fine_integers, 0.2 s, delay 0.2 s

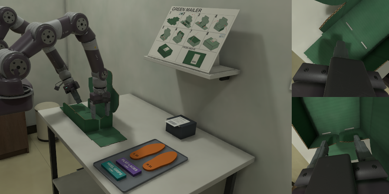R 464 -104 87, 1 -1 -100, 100 -4 1, 68. L 480 202 58, 28 -41 -87, -79 -62 4, 0. Base. Camera -124 -1204 632, 59 73 -33, 79 -61 5
46364,-10437,8698,22538,21742,17,6780,47973,20174,5813,25313,-12161,6506,0,0,0,0

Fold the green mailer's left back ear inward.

46312,-10402,7660,22616,21931,-204,6910,53887,24500,5211,24298,-14349,9300,0,0,12,4
